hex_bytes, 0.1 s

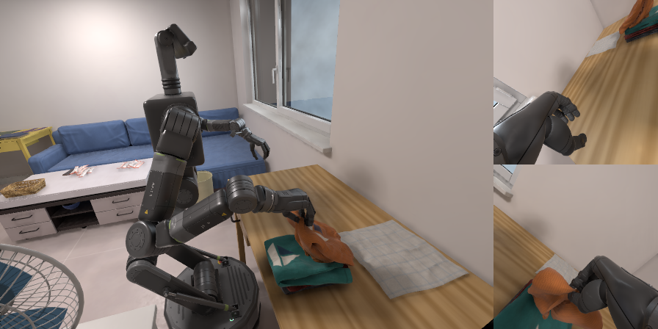R 131 403 535, 41 90 13, 86 -43 28, 0, tips 15 36 124, 21 49 125, 2 47 125, -13 47 121, -28 49 109. L 45 454 1170, 16 98 -8, -88 18 43, 33, tips 15 -23 124, 21 -71 125, 4 -71 125, -12 -71 122, -28 -73 109. Base. Camera 1362, -3 39 92, 100 7 0

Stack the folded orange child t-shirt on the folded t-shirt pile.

8057A38218087FD810FE8800800800800800800800800800800800800800800800800800800800800800A5F800800800800800800800800800800800800800800800800800800
